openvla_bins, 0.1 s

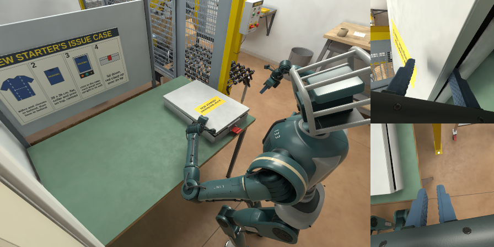R 504 -212 1258, -27 51 82, 67 -51 54, 16. L 114 -3 1163, 34 -17 93, -39 87 31, 54. Base. Camera 907, 2 -71 -70

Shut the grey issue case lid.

128 128 128 128 128 128 38 128 127 127 128 128 128 126 128 128 128
